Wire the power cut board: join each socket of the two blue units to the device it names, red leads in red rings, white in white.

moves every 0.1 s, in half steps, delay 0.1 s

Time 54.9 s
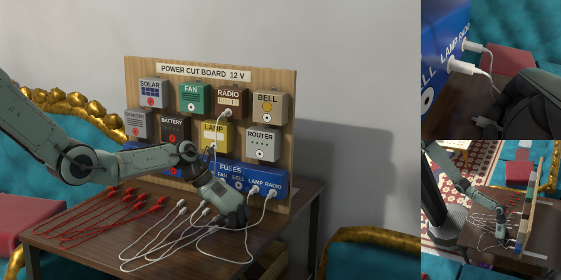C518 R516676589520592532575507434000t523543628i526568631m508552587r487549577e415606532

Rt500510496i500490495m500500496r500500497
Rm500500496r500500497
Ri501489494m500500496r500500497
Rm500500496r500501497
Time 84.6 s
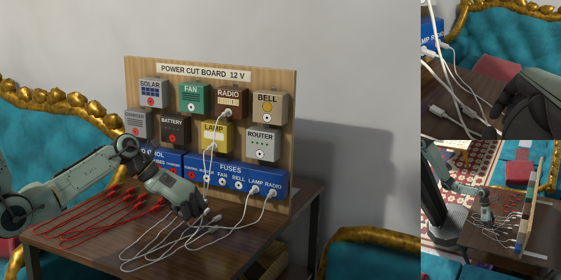C518 R478661574522593531586496448005t523539628i524574631m508553590r487548580e381626505

R464522574500490500500
R501532577501496502500
R528536571
R543534555
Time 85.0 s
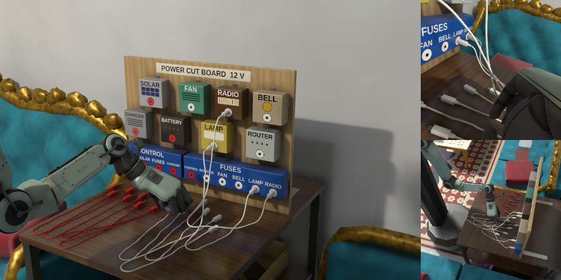C518 R473666591521593531588496453005t523539628i524574631m508553590r487548580e385623515

R553520519
R559506484
R561500465
R562500462
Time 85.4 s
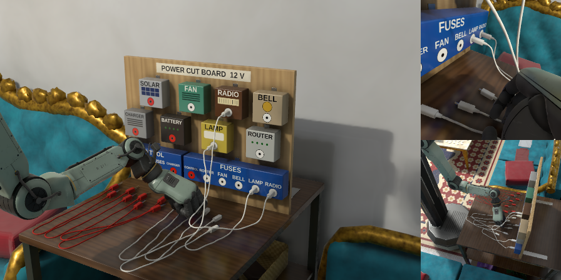C518 R485670593520593531588497453005t523539628i524574631m508553590r487548580e392621518

R560500463
R560500463
R557500462
R555500461
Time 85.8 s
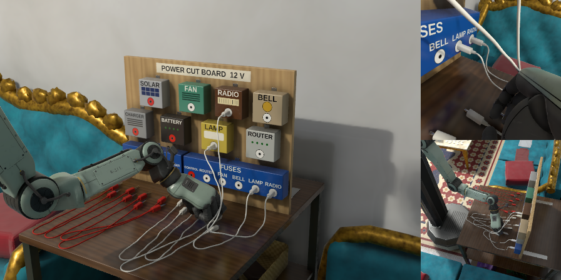C518 R498671585520593531589497454005t523539628i524574631m508553590r487548580e397620517

R531500463499506498500
R500504467499514498500
R474506472500518500500
R463506478500518500500
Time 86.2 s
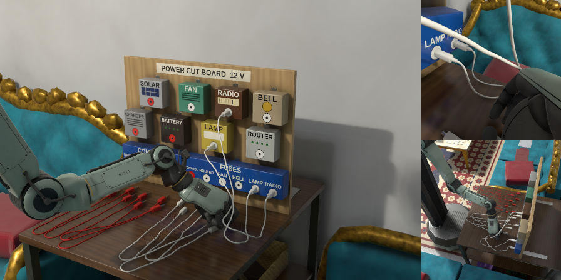C518 R503671577522593530585497448005t523539628i524574631m508553590r487548580e397620515

R474502486
R489502496500504500500
hold
hold
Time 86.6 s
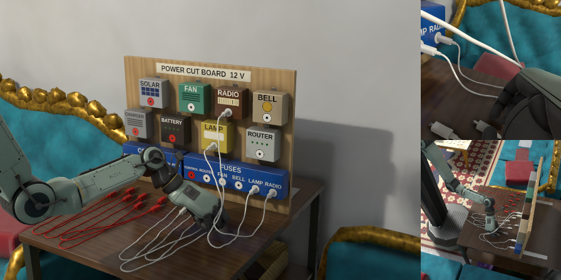C518 R498672574524593529581497442005t523539628i524574631m508553590r487548580e394621514

hold
hold
hold
hold
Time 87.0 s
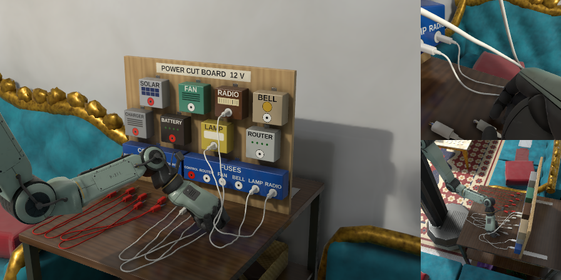C518 R498672575524593529581497442005t523539628i524574631m508553590r487548580e394621514

R501510497500504500500
R499520498500506500500
R499520498500504500500
R500514500
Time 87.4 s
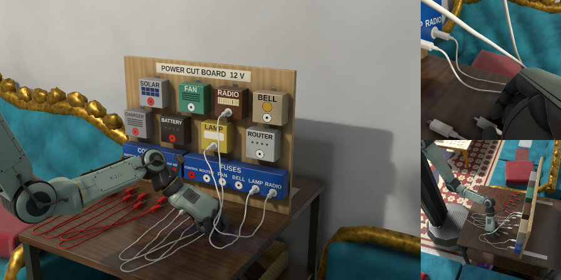C518 R498675574525593528580497440005t523539628i524574631m508553590r487548580e395621515

R500508500
hold
hold
hold
Rt499503500i500497500
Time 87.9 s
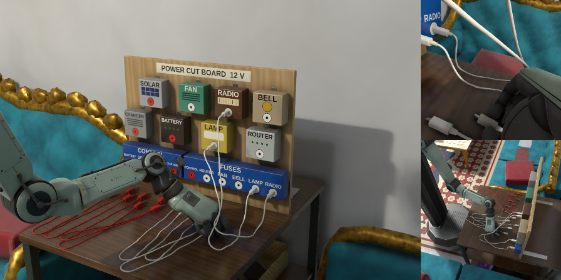C518 R498676574525593528580497439005t523539628i524574631m508553590r487548580e395621515

Rt499505500i500495500
hold
Rt500503500i500495500
Rt501503499i501496498m500500499
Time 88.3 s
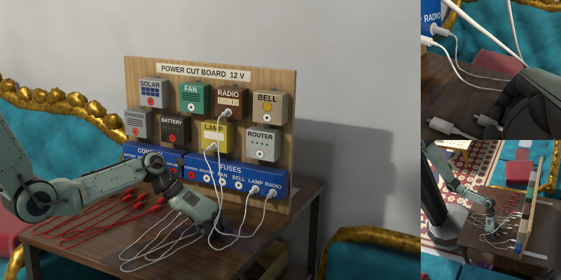C518 R498676574525593528580497439000t522542629i524570631m508553590r487548580e395621515

Rt502511494i503488493m500500497r500500497
Rt503519489i504481488m500499496r500500496
Rt503521488i504480487m500500496
Rt503520489m500500496r500500496
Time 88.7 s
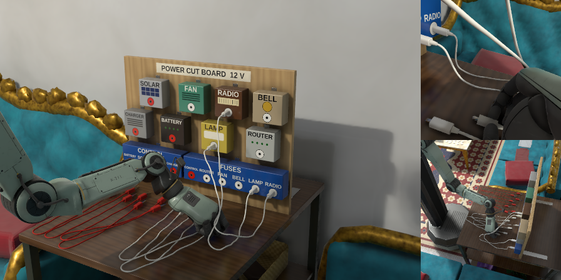C518 R498676574525593528580497439000t522544628i525569631m508552586r487548576e395621515

Rt503519490i503481489m500500496
Rt502515493i503485492m500500496r500500497
Rt502511495i502488494m500500496r500501497
Rt502509496i501489495m500500496r500501497
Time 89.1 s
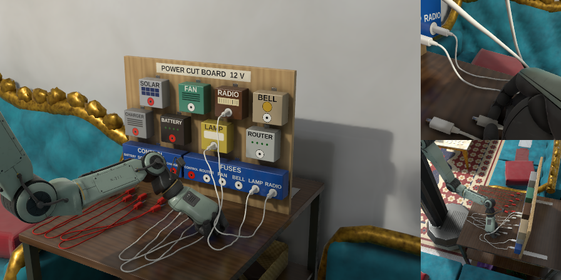C518 R498676574525593528580497439000t522544628i525569631m508552581r487549572e395621515

Ri501489494m500500496r500501497
Rr500501497
R499490498t502510495m500501498
R498476496
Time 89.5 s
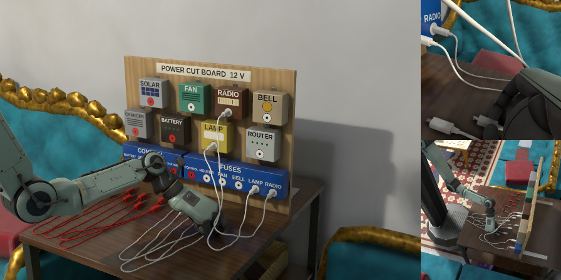C518 R498675574525593528580497440000t522543628i524569631m508553577r487550569e394621515

R493456490m500501499r500502499
R485438483
R473428475t502511495
R462424467t502513493i503486492
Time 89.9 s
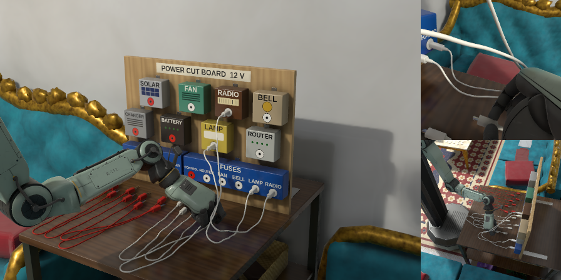C518 R495662570525593528580497439000t522543628i524569631m508554576r487552568e391623511

R468420469t502515492i503484491
R486412480t503517491i504482490
R503408492t503519489i502481487
R515406500t503522488i502479486
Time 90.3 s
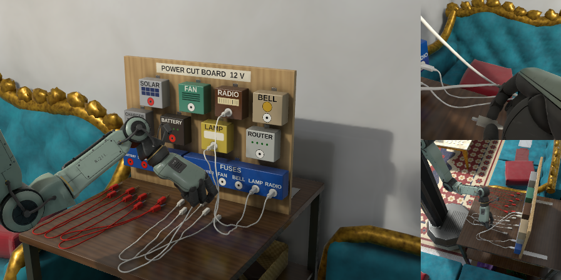C518 R491643566525593528580497439000t522544628i524568632m508554576r487552568e390623510

R521406503
R522404505
R523404507
R526408512t504519489i504480487
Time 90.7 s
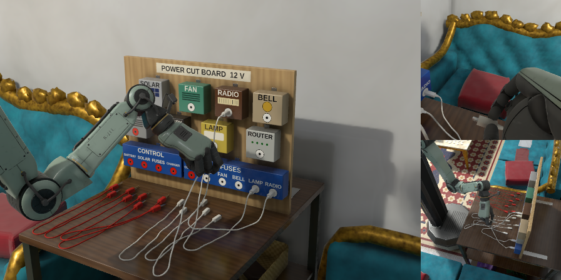C518 R496622566525593528580497440000t521544629i525568632m508554576r487552568e400618518

R533412520t503515492i503484490m500501499r500500499
R539416526500498500500t502511495i502488493m500501498
R545420530500496500500t502510495i502489494m500501499
R552426531502496499500
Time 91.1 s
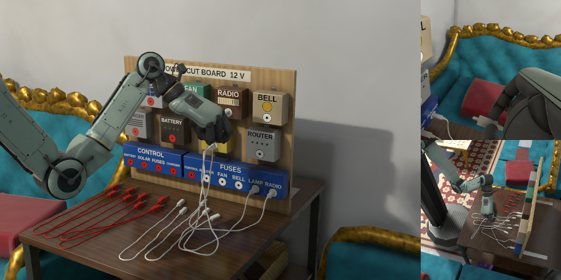C518 R504603572524593528580497441000t521544629i524568632m508555574r487552567e413609528

R565442527501496497500m500500501
R579462523t502512494i502488493
R583484521502498499500i503487492r500500501
R576502522t502515492i503485491
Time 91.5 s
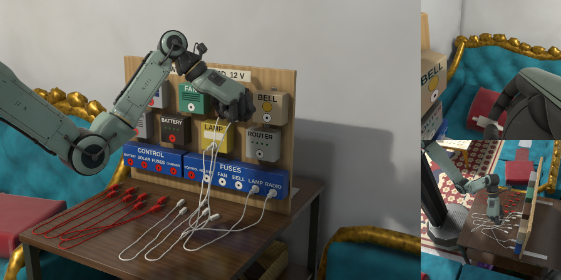C518 R520594577524593529582497443000t522543629i524568632m508555575r487552567e426598534

R557520522501498497500t503517491i504483490
R532536525t503519490i502482488
R513534518t504521488i503480486
Rt504522487i505479485
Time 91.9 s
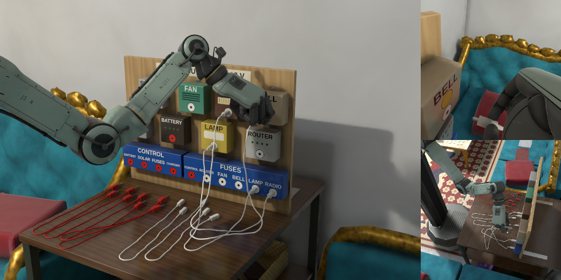C518 R529600582524592529582497443000t521544629i525568632m508555575r487552568e429594535

R498504501502500499500
Rt503518490i504482488r500500499
R500502500t502513493i503486491m500500499r500501498
Rt502510495i502489494
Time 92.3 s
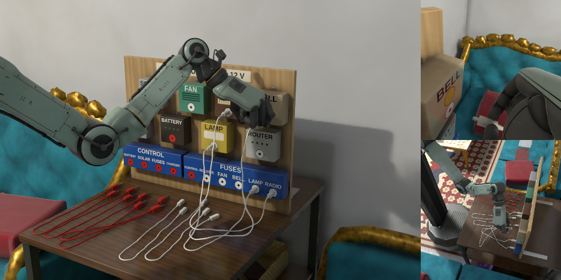C518 R529600582524592530582497443000t521544629i524568632m508555575r487552567e429595535

Rr499500500
Rm500500501r500499501
R503500505
R514500520
